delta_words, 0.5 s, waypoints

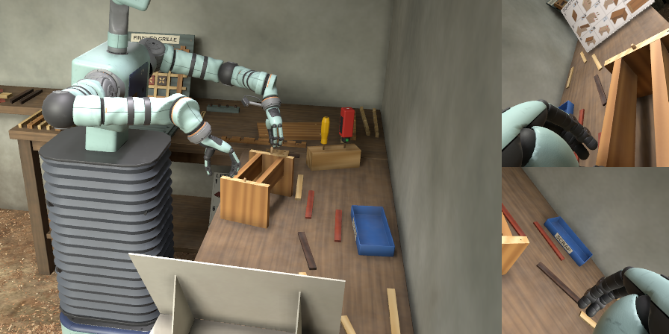R -68 643 1391, 1 100 1, 100 -1 1, 44, tips 13 11 104, 17 67 106, 4 68 105. L 89 705 1761, 3 100 -8, -36 8 93, 18, tips 13 -24 104, 18 -55 105, 4 -54 105. Base. Camera 893, 1 41 91, 100 -2 0

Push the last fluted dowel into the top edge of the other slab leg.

R left 1 up 1 away 1 tipaway 0 open 1t500500500i500500500m500500500 L left 2 down 35 away 4 tipaway 0 close 1t500500500i500500500m500499500 B500500500
